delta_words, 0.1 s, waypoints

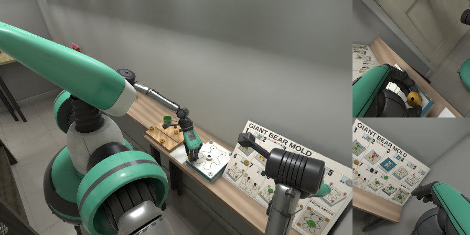R 248 440 259, 0 100 0, 83 0 55, 96, tips 15 -12 123, 21 106 124, 4 106 125, -13 107 122, -28 104 102. L 46 742 664, 0 100 1, -44 -1 90, 21, tips 16 -29 124, 24 -65 125, 6 -64 125, -10 -42 56, -22 -41 51. Base. Camera 810, -2 60 80, 100 3 0

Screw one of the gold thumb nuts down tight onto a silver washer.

R right 1 near 1 L up 1 near 1 cw 52 close 15t500491497i500505498m500504499r500501500l501501501 B500500500
